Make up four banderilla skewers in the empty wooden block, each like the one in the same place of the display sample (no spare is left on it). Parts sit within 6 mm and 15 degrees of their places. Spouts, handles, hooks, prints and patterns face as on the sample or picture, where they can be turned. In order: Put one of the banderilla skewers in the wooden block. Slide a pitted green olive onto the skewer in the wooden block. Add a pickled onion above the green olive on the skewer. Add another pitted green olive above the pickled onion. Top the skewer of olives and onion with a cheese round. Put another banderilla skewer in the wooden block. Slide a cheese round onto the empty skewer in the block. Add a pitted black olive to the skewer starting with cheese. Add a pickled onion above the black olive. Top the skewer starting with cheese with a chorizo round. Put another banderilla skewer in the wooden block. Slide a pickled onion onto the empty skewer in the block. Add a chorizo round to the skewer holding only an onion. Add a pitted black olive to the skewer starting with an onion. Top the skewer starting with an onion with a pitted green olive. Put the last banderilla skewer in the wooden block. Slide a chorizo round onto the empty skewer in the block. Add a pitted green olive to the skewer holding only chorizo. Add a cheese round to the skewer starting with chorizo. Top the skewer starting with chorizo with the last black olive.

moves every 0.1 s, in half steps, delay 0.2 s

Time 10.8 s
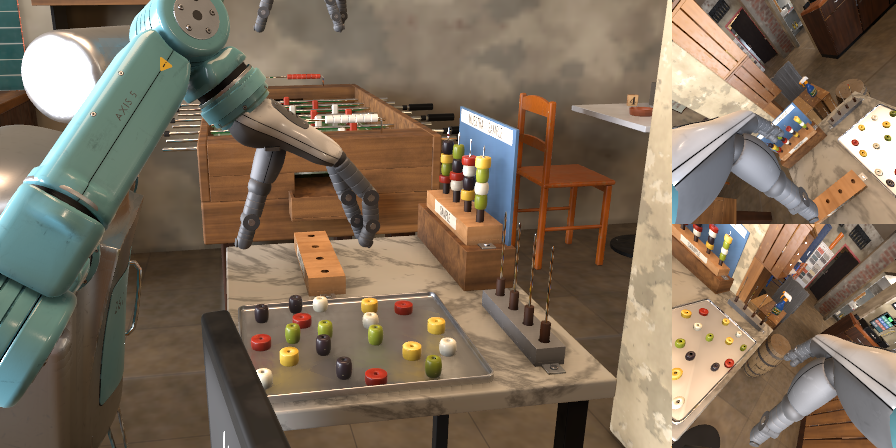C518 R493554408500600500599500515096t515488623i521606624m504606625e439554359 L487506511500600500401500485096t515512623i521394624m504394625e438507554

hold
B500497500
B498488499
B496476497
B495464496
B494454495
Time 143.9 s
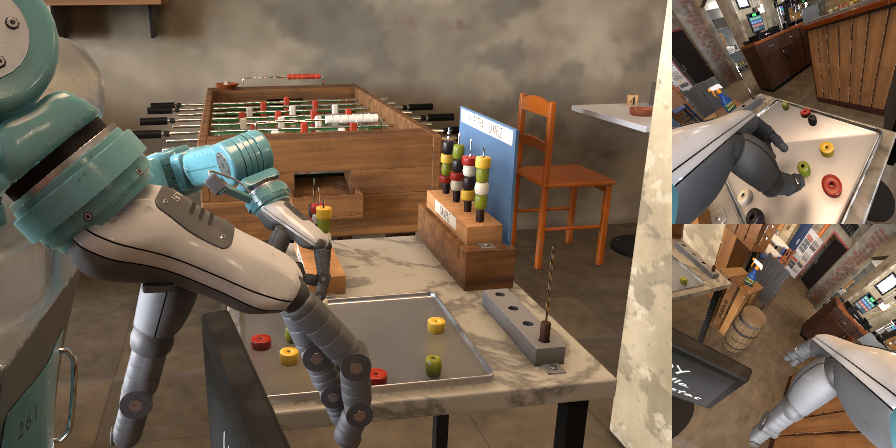C518 R487554329500600500600500510096t515488623i521606624m504606625e430553283 L486598463490593464404500527025t515481624i515425626m506457574e426572544

hold
hold
L499508494t500495500i500507500
L497518487
L495526485t500495500i500507500
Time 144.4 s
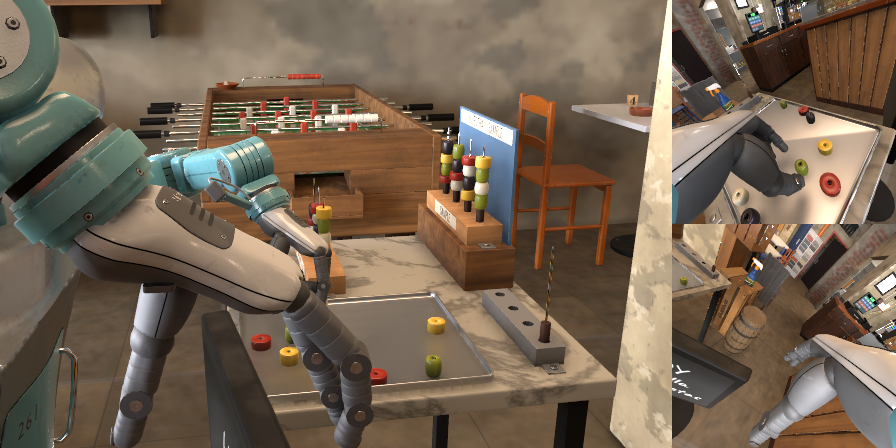C518 R487554329500600500600500510096t515488623i521606624m504606625e430553283 L486599462490593464404500527025t515481624i515426626m506457574e426573544

L496528489t499496500i500507500
L497524493t499496500i500507500
L500516498t500496500i501508500
L500508500t500495500i501508500
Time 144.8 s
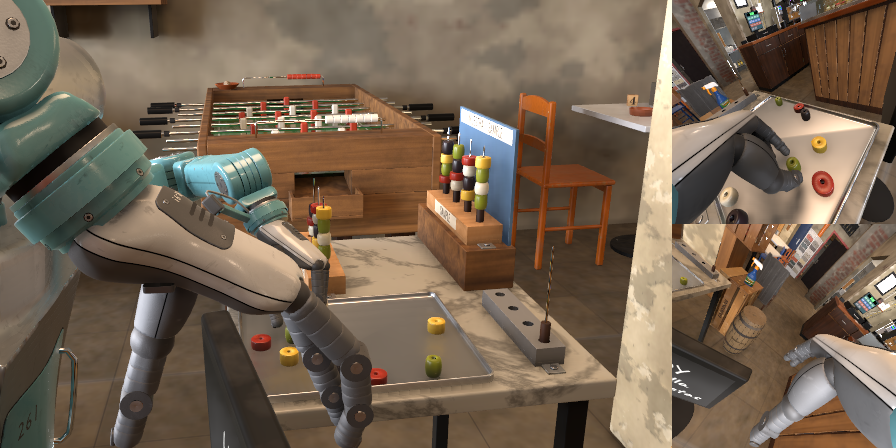C518 R487554329500600500600500510096t515488623i521606624m504606625e430553283 L485604460490593464404500527014t515475625i515435626m506457574e427575544

L500504500t500495500i501508500
Lt500497499i500505498
Lt501492498i501509496m500500498
Lt501487496i502513494m500500497
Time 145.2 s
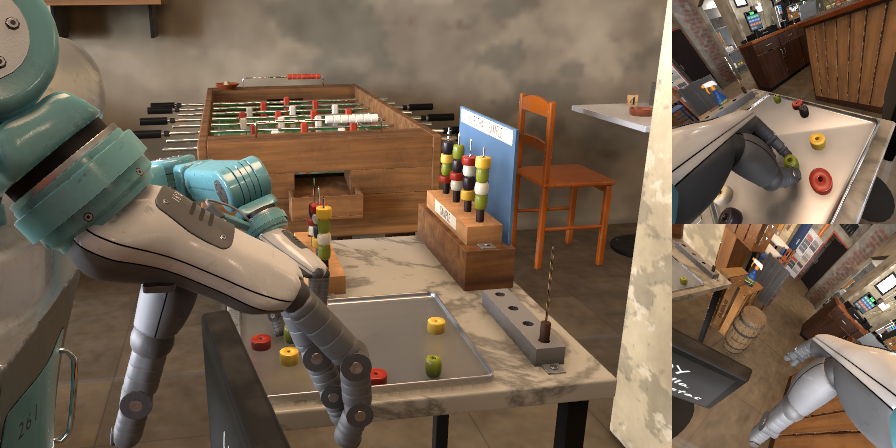C518 R487553329500600500600500510096t515488623i521606624m504606625e430553283 L485605460490593464404500527008t515472625i516441627m506457574e427575544

Lt501486496m500500497
Lt501485496i502513496m500500497
Lm500500497
Lm500500497
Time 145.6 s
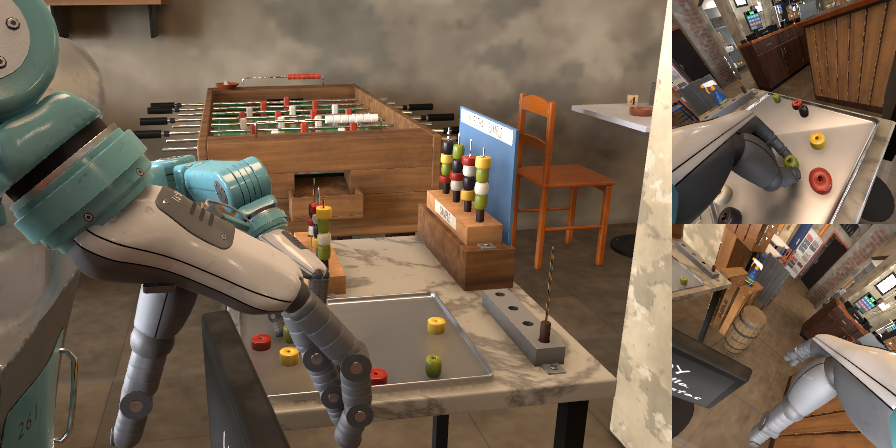C518 R487554329500600500600500510096t515488623i521606624m504606625e430553283 L485605460490593464404500527006t515471624i516443625m506456571e427575544

hold
Lm500500497
L501488504
L500466508500498500500
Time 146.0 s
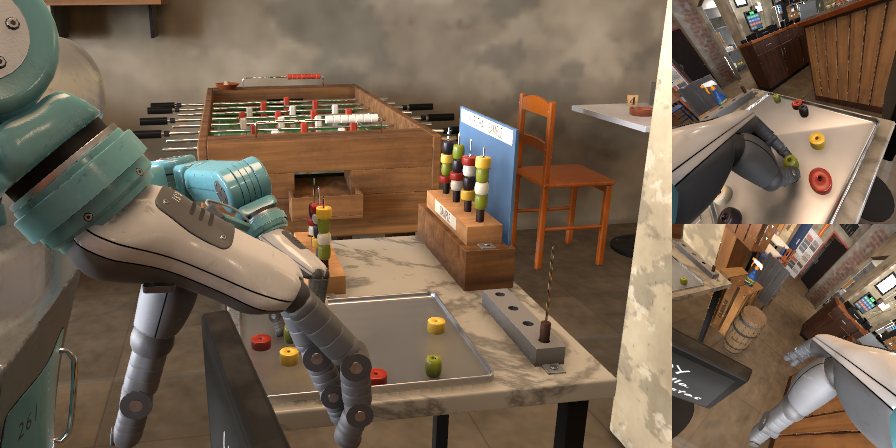C518 R487554329500600500600500510096t515488623i521606624m504606625e430553283 L485605460490593464404500527006t515470624i516443626m506456568e427575544

L501442525500494500500i502514495m500500497
L502428549500490500500
L505422573500488500500
L505422583500488500500t502487496m500499498
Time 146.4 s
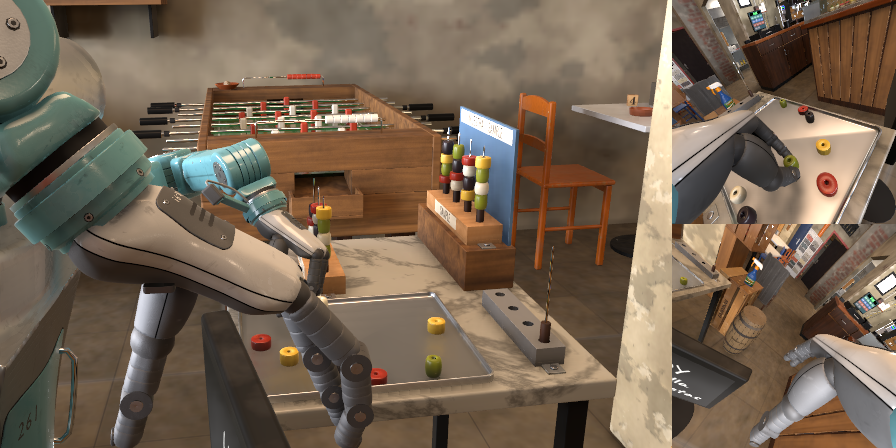C518 R487554329500600500600500510096t515488623i521606624m504606625e430553283 L486595465491593464403500523006t515470624i516443626m506456564e424572545

L504424587500488500500
L504424587500488500500
L506428589500488500500
L505432593500488500500
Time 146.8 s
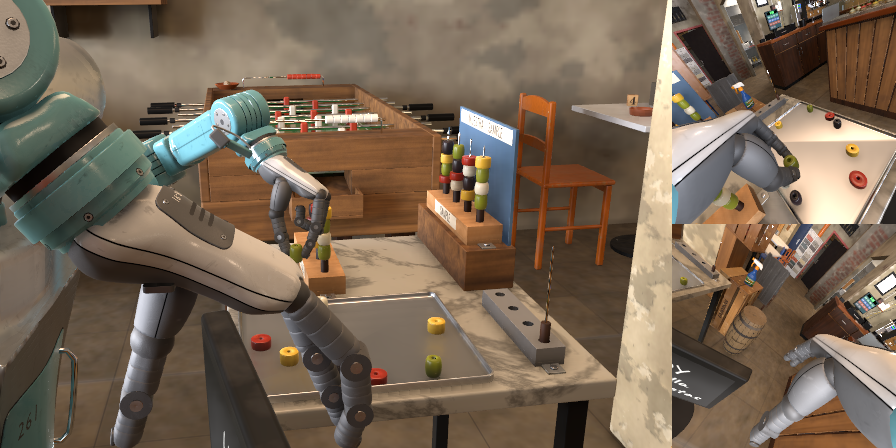C518 R487554329500600500600500510096t515488623i521606624m504606625e430553283 L487579483495593463401500515006t515470624i516443626m506455562e416568548

L505440599502488500500
L507450604502488500500
L506460606500486500500e485490503
L505472610500486500500e487492501
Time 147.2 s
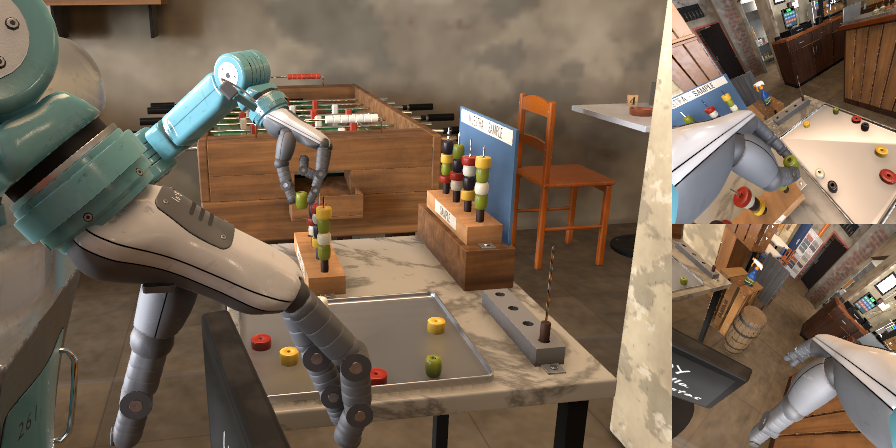C518 R487554329500600500600500510096t515488623i521606624m504606625e430553283 L489566503498593462400500506006t515470624i516443626m506455562e413566548

L506482614502486500500e494496501
L508490614502488500500e498496502
L506496606502490500500
L506504589502492500500
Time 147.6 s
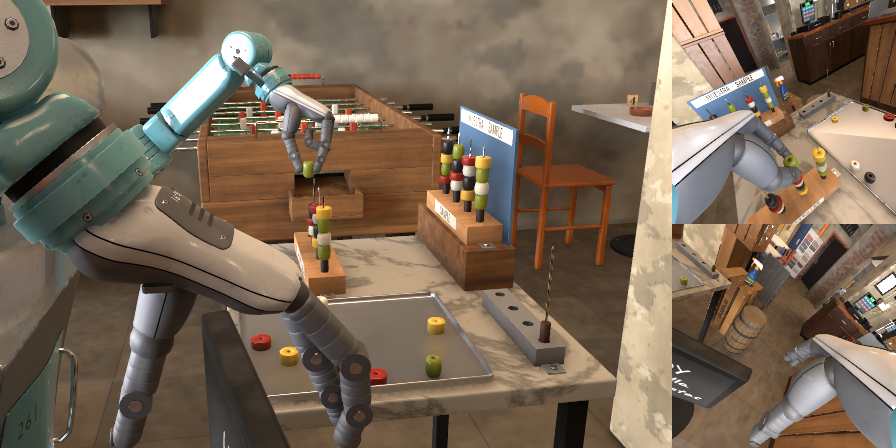C518 R487554329500600500600500510096t515488623i521606624m504606625e430553283 L490561529502593462400500496006t515470624i516443626m506455562e411564548

L504508560502494500500
L504508529
L500506508
hold
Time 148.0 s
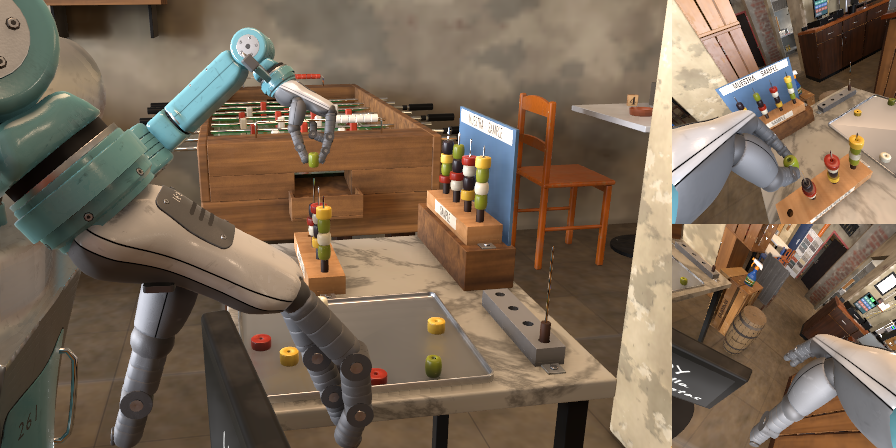C518 R487554329500600500600500510096t515488623i521606624m504606625e430553283 L491563540503593463400500493006t515470624i516443626m506455562e411564548

L500500500
hold
hold
L501506488
L501512478
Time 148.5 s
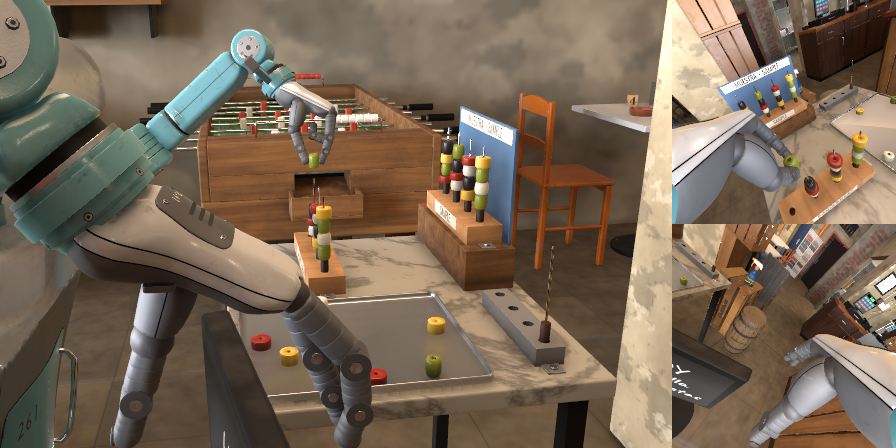C518 R487554329500600500600500510096t515488623i521606624m504606625e430553283 L491563540503593463400500492006t515470624i516443626m506455562e411564548

L500516480
L500516492
L500516498498500500500
L500518500
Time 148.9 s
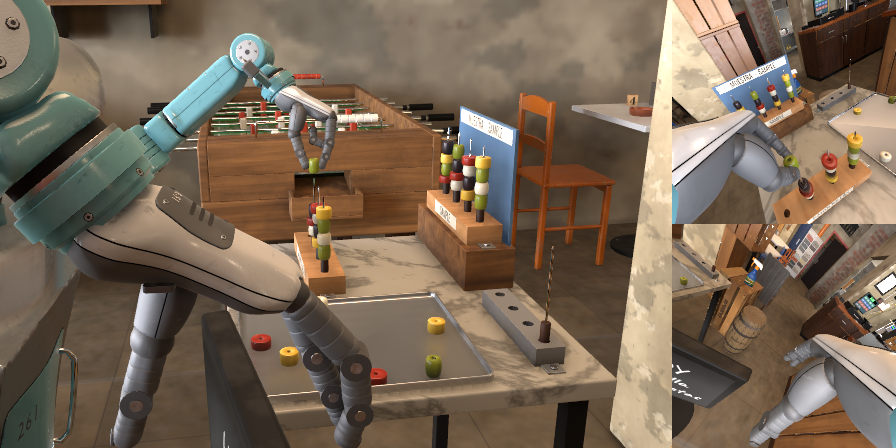C518 R487554329500600500600500510096t515488623i521606624m504606625e430553283 L491565537503593463400500492006t515470624i516443626m506455562e409565549

L500522500
L500530500
L500542500
L500552500
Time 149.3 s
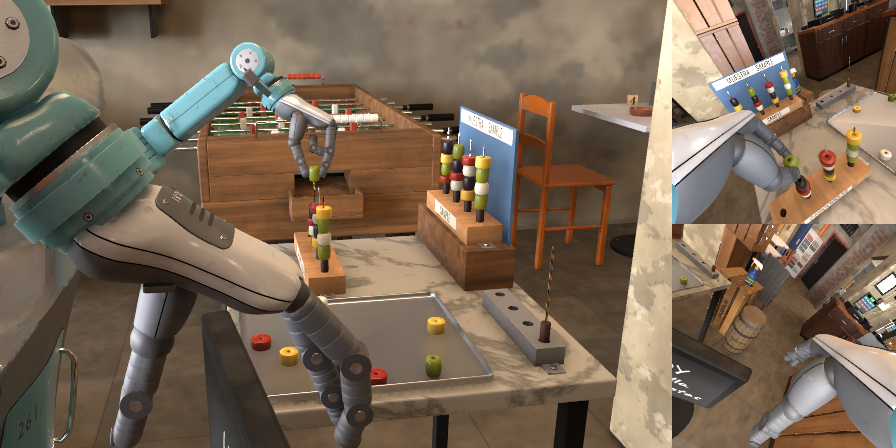C518 R487553329500600500600500510096t515488623i521606624m504606625e430553283 L491570537503593462400500492006t515470624i516443626m506455562e406566549

L500546502
L500534500
L502520500
hold
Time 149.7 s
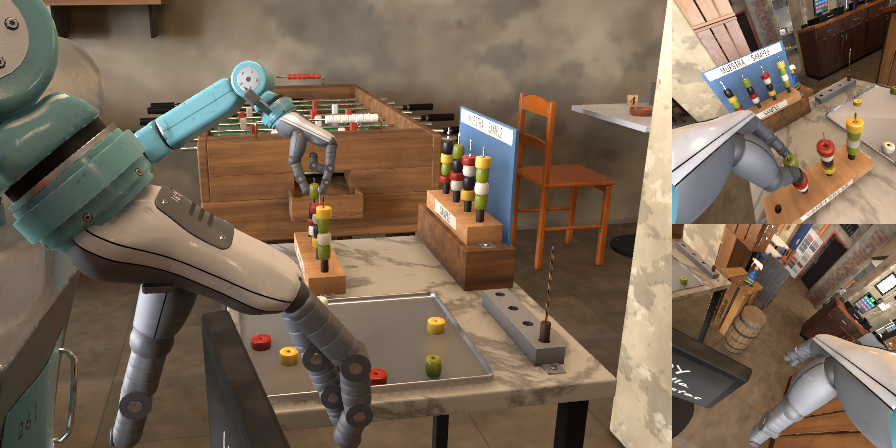C518 R487554329500600500600500510096t515488623i521606624m504606625e430553283 L491577537503593462400500492006t515470624i516443626m506455562e402567549

hold
L500504500
hold
Lt501494499i501507498
L500502500t501500500i500501500
L500500500t500501500i500499500
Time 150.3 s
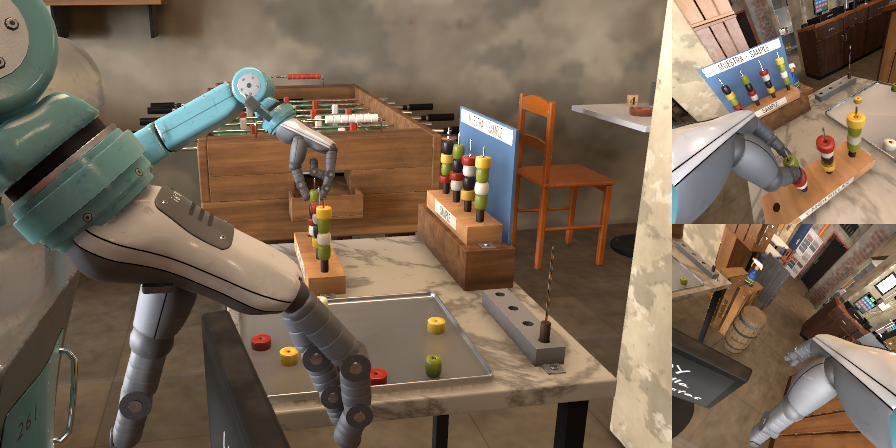C518 R487554329500600500600500510096t515488623i521606624m504606625e430553283 L491579537503593462400500492006t515470624i516443626m506455562e402567549

Lt500501500i500498500
Lt500501500
L500496500t500502500i500498500
L500484498t500508500i499488499m500501504
L501464496500498500500i499489499
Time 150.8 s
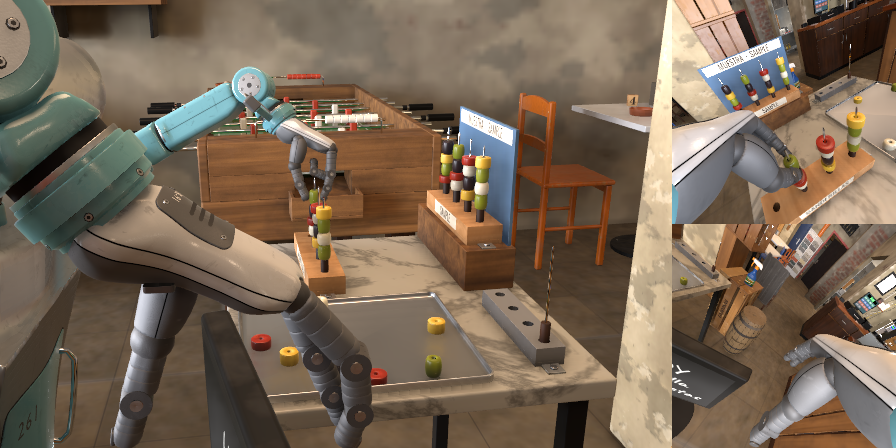C518 R487554329500600500600500510096t515488623i521606624m504606625e430553283 L491578537503593462400500492010t515473624i516440626m506455562e402567549

L507450479500496500500t500504500i500493499m500501508
L516442452500492500500t500499500i500498500m500500505
L526450426500490500500t500497500m500500503
L532464409500490500500t500497500m500500502e546486493
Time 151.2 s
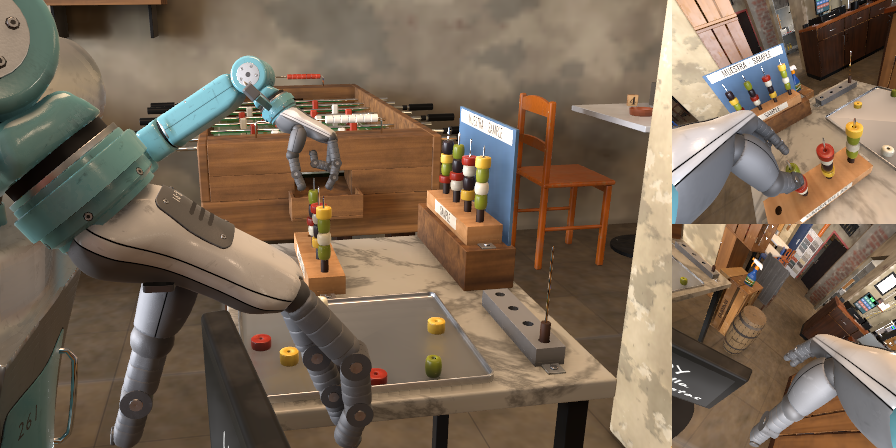C518 R487553329500600500600500510096t515488623i521606624m504606625e430553283 L492571534504593462400500490021t515479624i515430625m506457569e408566549

L537480402500488500500i500501500m500500502
L547494404500488500500m500500502
L558506410500488500500m500500502
L567514416500490500500m500500502
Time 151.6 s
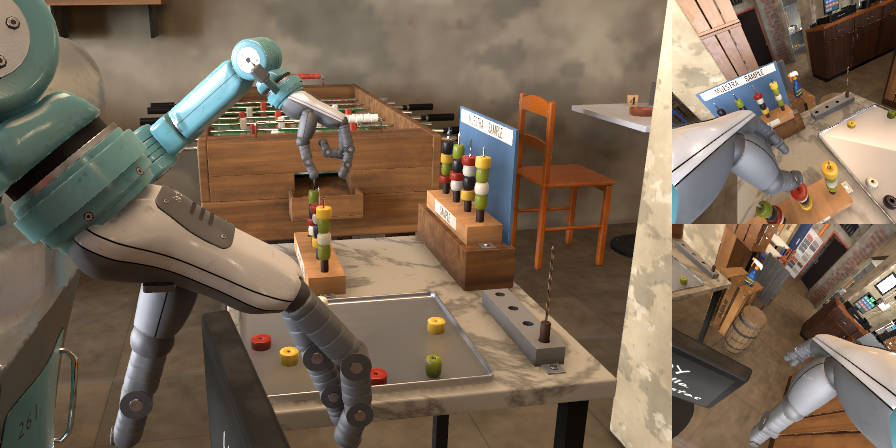C518 R487553329500600500600500510096t515488623i521606624m504606625e430553283 L500564513507593463402500481018t515476624i515430625m507457572e419564547

L573522424500490500500
L578528431500488500500
L582530434500488498500e571496462
L581532435500488498500e568496457
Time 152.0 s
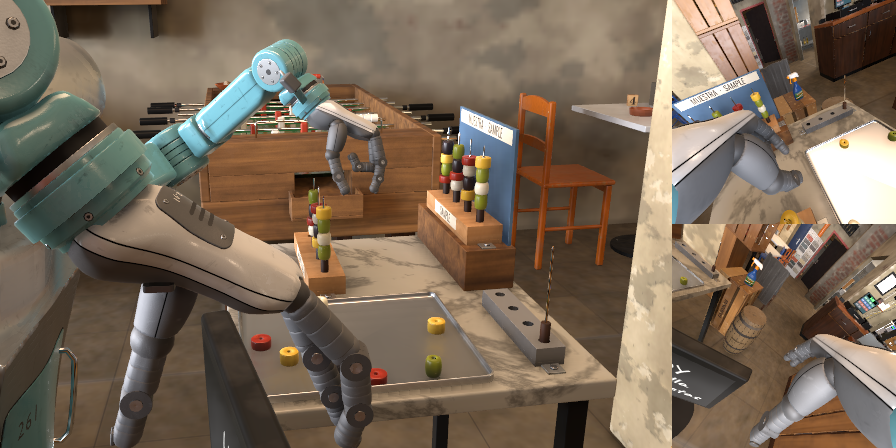C518 R487554329500600500600500510096t515488623i521606624m504606625e430553283 L513567498509593464403499475017t515476624i515431625m507457574e435563540

L581532435500488498500e570500451
L581530435498488500500e569500445
L583532436500488500500
L583532436500488498500
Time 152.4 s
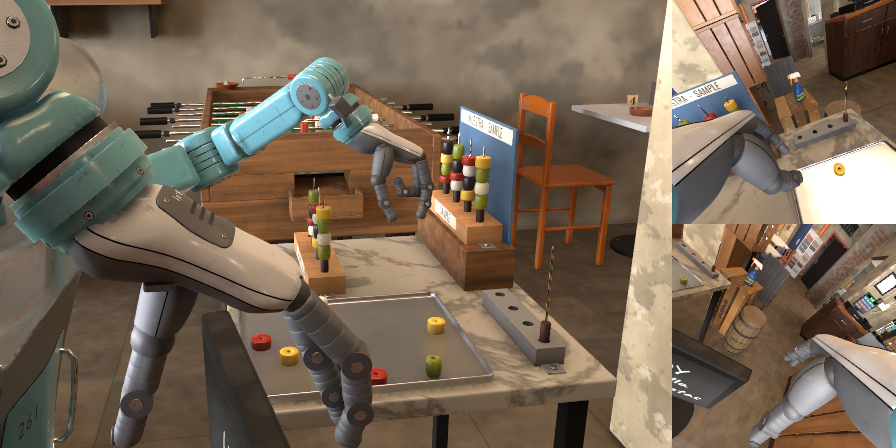C518 R487553329500600500600500510096t515488623i521606624m504606625e431553283 L530574484512593465406500466017t515476624i515431625m507457574e450563530

L581532435500488498500
L581534435500488498500
L581536435500488498500
L577540435500490498500
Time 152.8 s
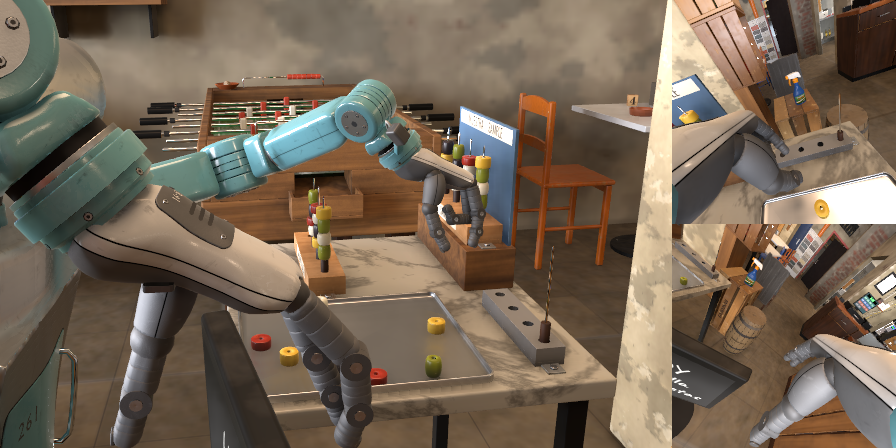C518 R487553329500600500600500510096t515488623i521606624m504606625e431553283 L547580471515593466409499459017t515476624i515431625m507457574e463563514

L566542440500490498500
L551542452500492500500
L533534468
L515520485
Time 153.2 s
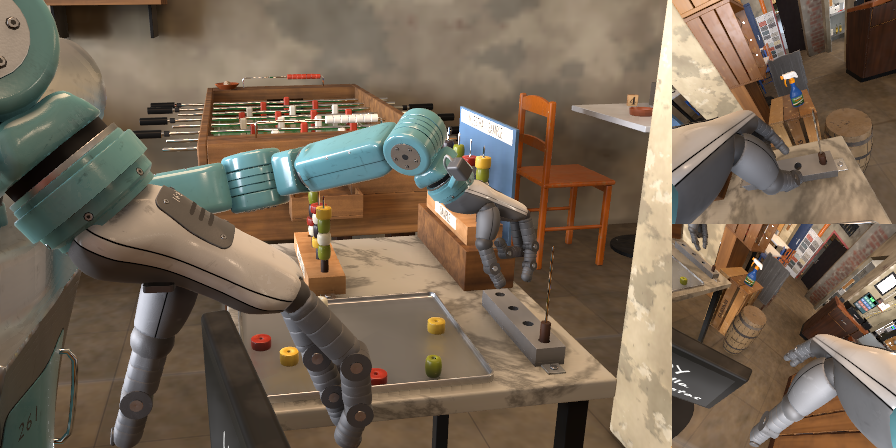C518 R487554329500600500600500510096t515488623i521606624m504606625e431553283 L562589457517593468412500452017t515476624i515431625m507457574e471565496

L505508495
hold
hold
hold
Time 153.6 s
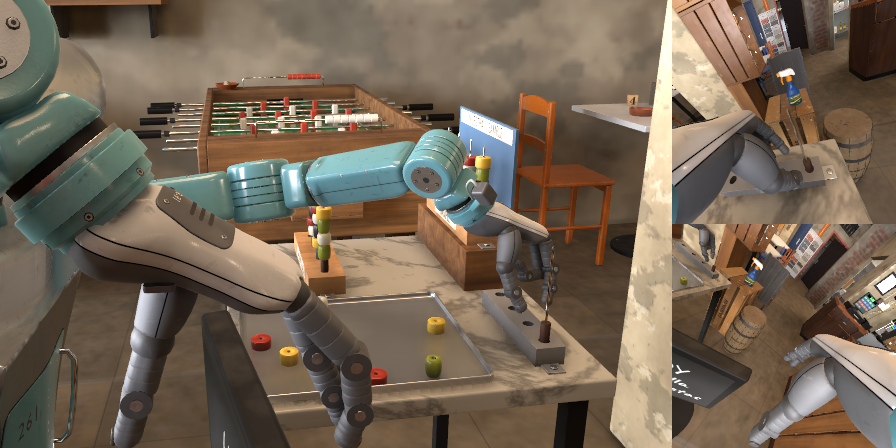C518 R487553329500600500600500510096t515488623i521606624m504606625e431553283 L565592454518593467413500451017t515476624i515431625m507457574e472566493

hold
L506508489t500499500i500501500
L513518478t500496499i500504499
L514524474t500498500i500502500
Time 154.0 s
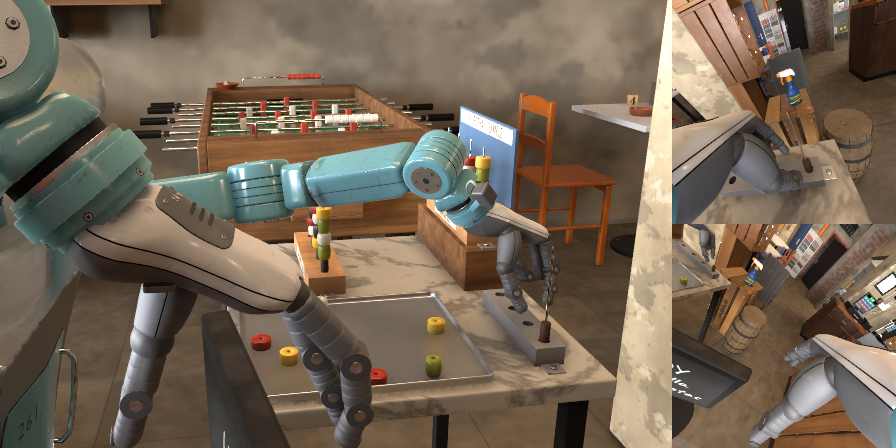C518 R487553329500600500600500510096t515488623i521606624m504606625e431553283 L566593453518593467413500451017t515476624i515431625m507457574e473566492

L512526480t500498500i500502500
L506522489t500494499i501506499m500500498
L503518497t499500500i499500500m500500501e498502500
L500508500t500496499i500504499m499500500
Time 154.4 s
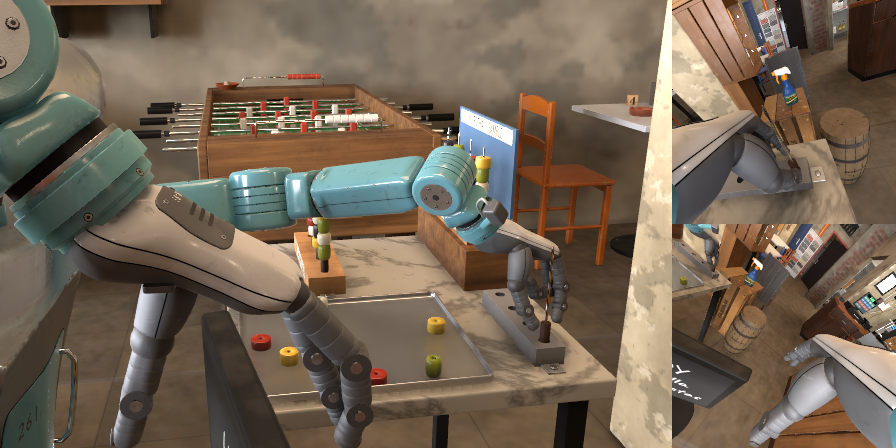C518 R487554329500600500600500510096t515488623i521606624m504606625e431553283 L568598449518593467413500451010t516471624i516436625m507457573e474568487

Lt499502501i499498501m500500501
Lt500498500i500503500
Lt500502501i500498501m500500501
Li500499500
Lt500496500i500504500
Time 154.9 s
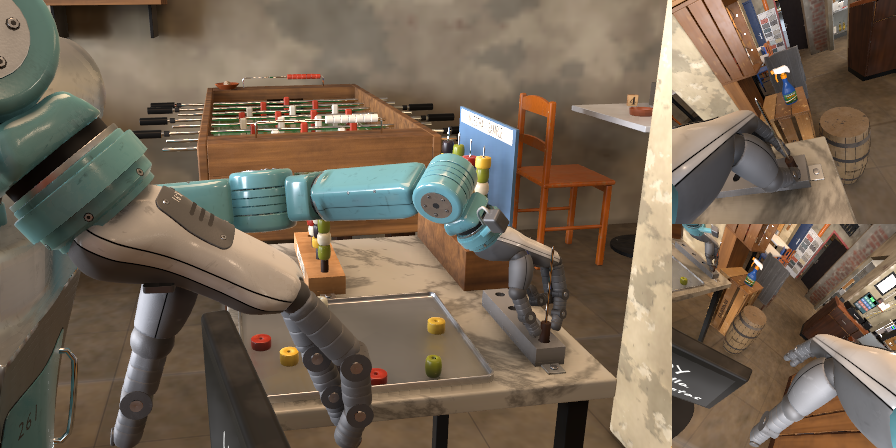C518 R487554329500600500600500510096t515488623i521606624m504606625e430553283 L568599449518593467413500451010t515471624i515435625m506457574e474568487

hold
Lt500495500i500505500
Lt500496500i501505500
Lt500496500i501505500
Lt500499500i500501500
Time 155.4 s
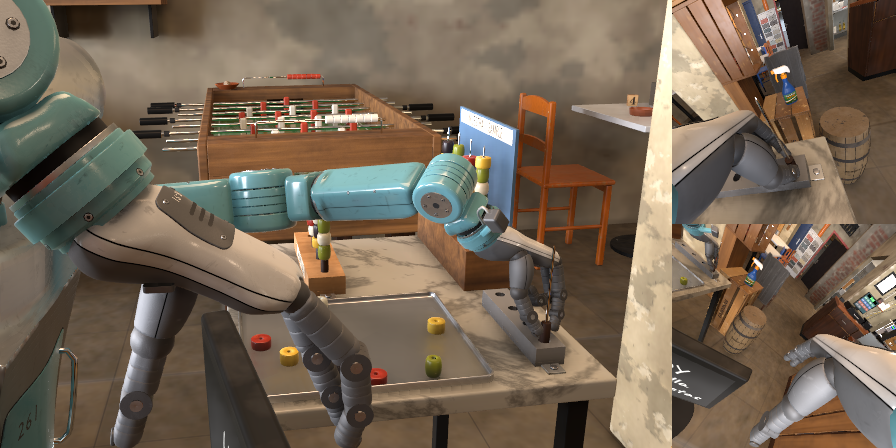C518 R487554329500600500600500510096t515488623i521606624m504606625e430553283 L568599449518593467413500451003t515467624i516440626m506457574e474568487

Lt500496498i500505498m500500499
Lt501491497i501508497m500500497
Lt501490496i502510496
Lt501490497m500500497
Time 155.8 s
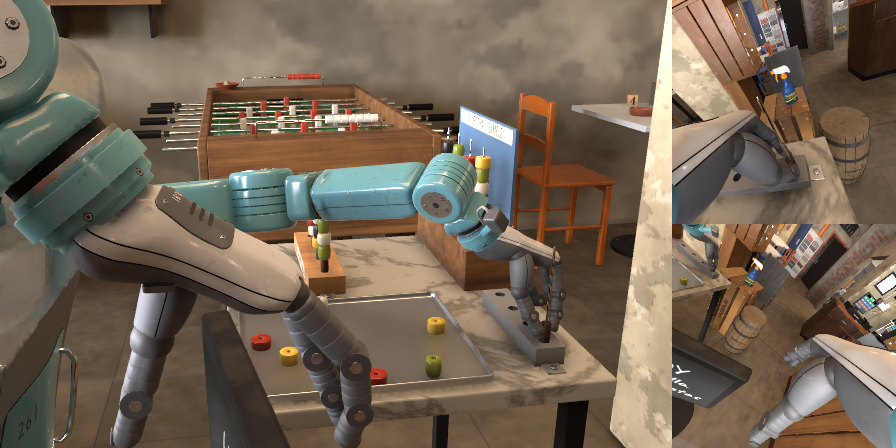C518 R487554329500600500600500510096t515488623i521606624m504606625e430553283 L568599449518593467413500451002t515466624i516442625m506457574e474568487

Lt501490497m500500497
Li501509497m500500497
Lm500500497
hold
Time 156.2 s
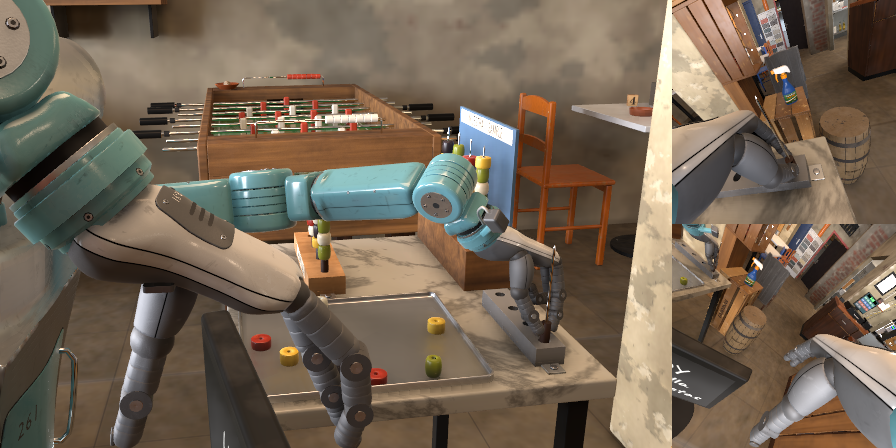C518 R487554329500600500600500510096t515488623i521606624m504606625e430553283 L568599449518593467413500451001t515466624i516443625m506456570e474568487

Lm500500497
L500498500
L500484500m500500497
L500466500
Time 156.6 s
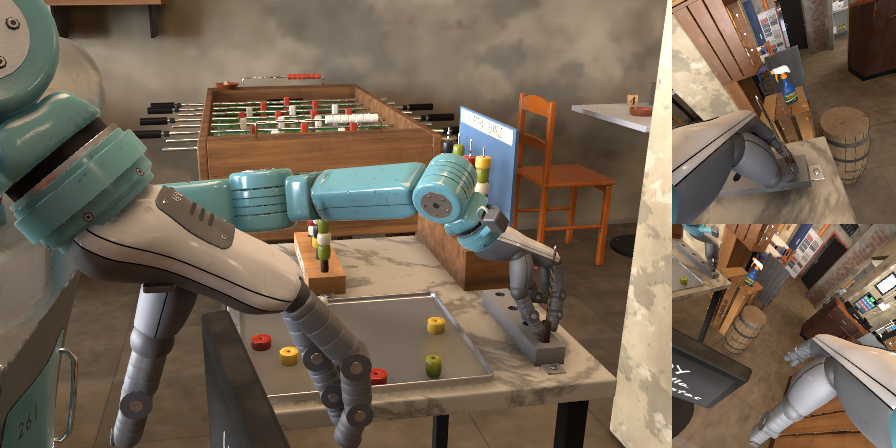C518 R487554329500600500600500510096t515488623i521606624m504606625e430553283 L568599449518593467413500451001t515465624i516442625m506456566e474567487

L500454500m500499498
L497452503
L484458527500502500500
L468466555500506500500
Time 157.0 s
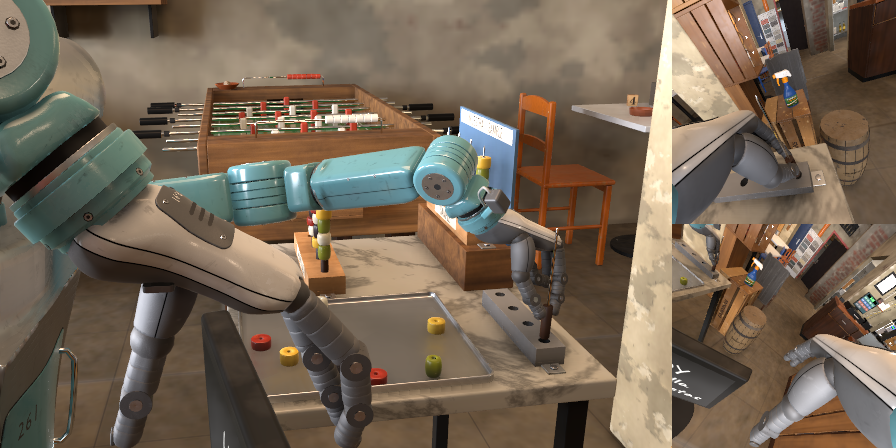C518 R487554329500600500600500510096t515488623i521606624m504606625e430553283 L568591449518593467413500451002t515465624i516442625m506455564e474563486

L452480580500510500500
L444492590500512500500e457510614
L441500594500512500500
L443500596500510500500
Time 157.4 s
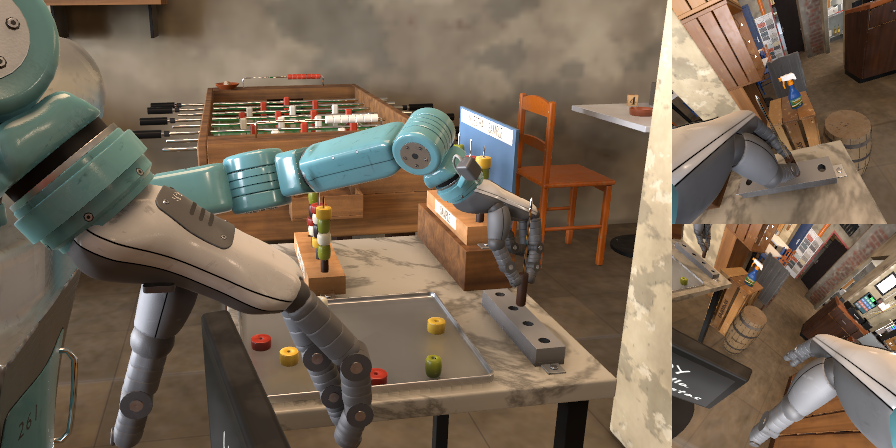C518 R487554329500600500600500510096t515488623i521606624m504606625e430553283 L559586464516593467410500456002t515465624i516442625m506455564e468564505

L443502596500510502500
L441500596500512502500
L441502594500512502500
L443500596500512500500e433506565
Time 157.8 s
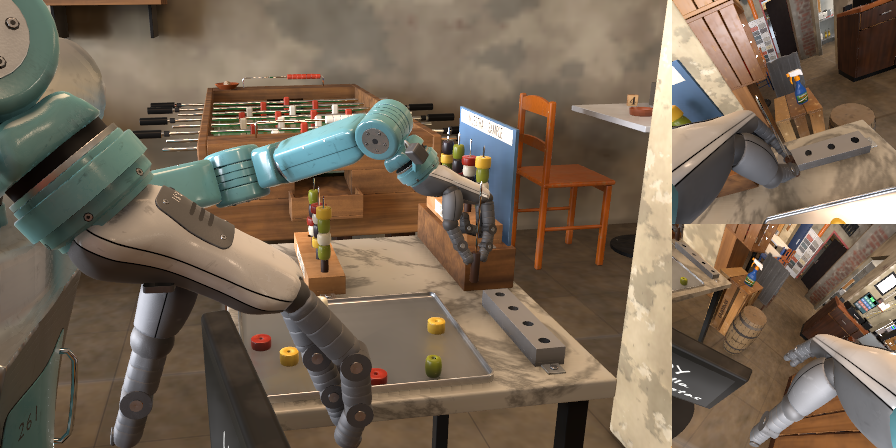C518 R487554329500600500600500510096t515488623i521606624m504606625e431553283 L545586486514593465407500465002t515465624i516442625m506455564e456567523

L443502594500510500500e430504559
L441502596500510502500e432504551
L441502594500512502500e431504545
L443500594500512500500
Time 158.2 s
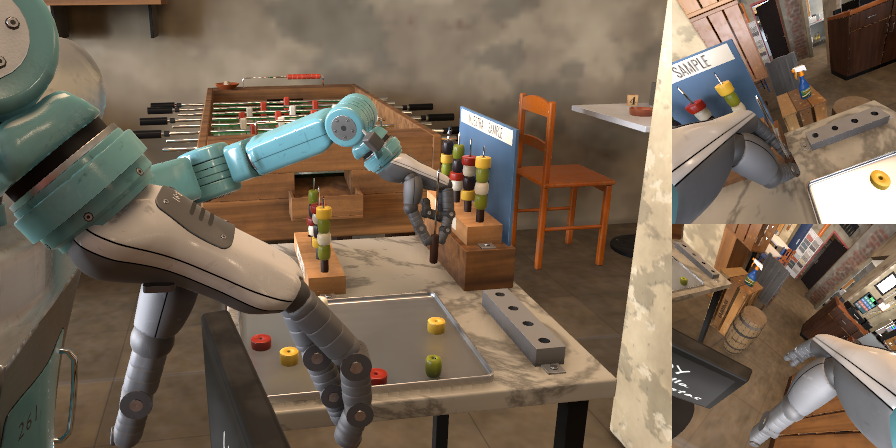C518 R487553329500600500600500510096t515488623i521606624m504606625e430553283 L535586504511593465404500471002t515465624i516442625m506455564e442569536

L443500596500510500500
L441500596500510502500
L436500591500510502500
L432502588500512500500
